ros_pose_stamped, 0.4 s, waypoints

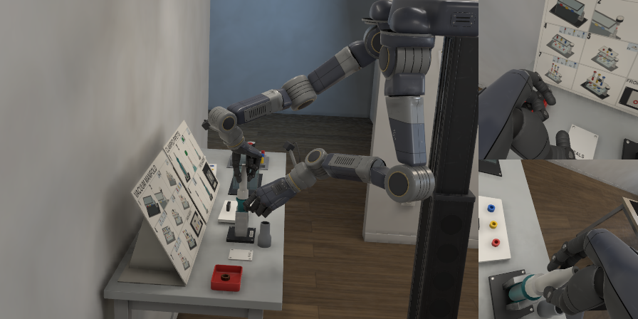R 483 -148 204, 0 0 -100, -66 -75 0, 18, tips 16 29 125, 25 62 126, 6 62 125, -10 43 56, -22 42 51. L 433 44 171, 40 -45 -80, -74 -67 0, 23, tips 16 -20 106, 17 -74 108, 6 -44 74, -10 -40 66, -21 -39 59. Base. Camera 365 1765 831, 7 -96 -28, -100 -8 3
right_pose: {position: {x: 0.4832, y: -0.1480, z: 0.2035}, orientation: {x: -0.935, y: 0.355, z: -0.001, w: 0.000}}
right_gripper: {position: 0.0179}
right_thumb: {thumb_x: 0.0157, thumb_y: 0.0288, thumb_z: 0.1245}
right_index: {index_x: 0.0247, index_y: 0.0618, index_z: 0.1257}
right_middle: {middle_x: 0.0061, middle_y: 0.0615, middle_z: 0.1252}
right_ring: {ring_x: -0.0100, ring_y: 0.0431, ring_z: 0.0558}
right_little: {little_x: -0.0217, little_y: 0.0415, little_z: 0.0511}
left_pose: {position: {x: 0.4327, y: 0.0438, z: 0.1710}, orientation: {x: 0.866, y: -0.387, z: 0.289, w: 0.129}}
left_gripper: {position: 0.0234}
left_thumb: {thumb_x: 0.0163, thumb_y: -0.0203, thumb_z: 0.1064}
left_index: {index_x: 0.0165, index_y: -0.0737, index_z: 0.1076}
left_middle: {middle_x: 0.0060, middle_y: -0.0436, middle_z: 0.0741}
left_ring: {ring_x: -0.0099, ring_y: -0.0403, ring_z: 0.0659}
left_little: {little_x: -0.0215, little_y: -0.0388, little_z: 0.0594}
base: {forward: 0.0000, left: 0.0000, turn_left: 0.000}

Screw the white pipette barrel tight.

right_pose: {position: {x: 0.4837, y: -0.1487, z: 0.2034}, orientation: {x: -1.000, y: -0.019, z: 0.000, w: 0.000}}
right_gripper: {position: 0.0314}
right_thumb: {thumb_x: 0.0147, thumb_y: 0.0224, thumb_z: 0.1244}
right_index: {index_x: 0.0248, index_y: 0.0697, index_z: 0.1256}
right_middle: {middle_x: 0.0063, middle_y: 0.0695, middle_z: 0.1251}
right_ring: {ring_x: -0.0100, ring_y: 0.0421, ring_z: 0.0578}
right_little: {little_x: -0.0217, little_y: 0.0405, little_z: 0.0551}
left_pose: {position: {x: 0.4328, y: 0.0438, z: 0.1709}, orientation: {x: 0.866, y: -0.387, z: 0.289, w: 0.129}}
left_gripper: {position: 0.0236}
left_thumb: {thumb_x: 0.0164, thumb_y: -0.0202, thumb_z: 0.1064}
left_index: {index_x: 0.0165, index_y: -0.0738, index_z: 0.1075}
left_middle: {middle_x: 0.0057, middle_y: -0.0437, middle_z: 0.0736}
left_ring: {ring_x: -0.0100, ring_y: -0.0404, ring_z: 0.0655}
left_little: {little_x: -0.0209, little_y: -0.0389, little_z: 0.0590}
